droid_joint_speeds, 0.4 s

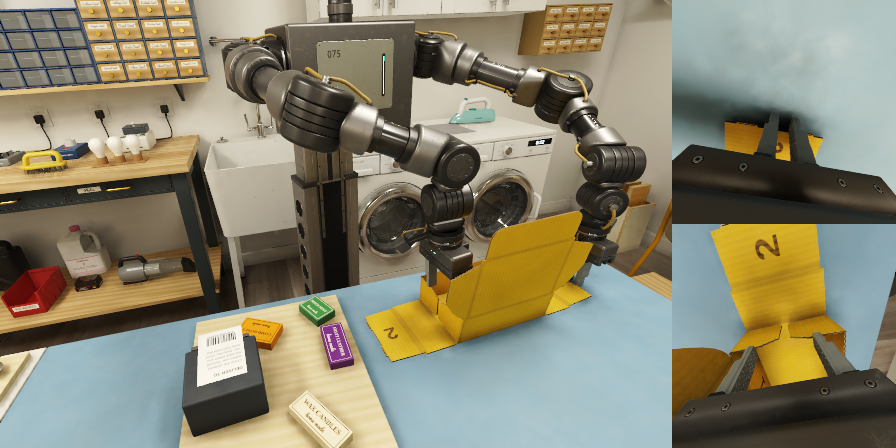R joints 83 3 -110 76 -64 -2 81, 530 -26 839, 2 7 -100, -99 12 -1, 76. L joints 74 31 -106 61 -62 1 23, 583 342 774, 0 -3 -100, 99 -15 0, 16. Torso joints 782. Base. Camera 963 -462 1304, -81 37 -45, 44 90 -5

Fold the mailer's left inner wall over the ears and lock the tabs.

[0.00, 0.00, 0.00, 0.00, 0.00, 0.00, 0.00, 0.30, 0.02, 0.11, 0.12, -0.04, 0.00, 0.37, -0.16, 0.86, 0.000, 0.000, 0.000, 0.000]
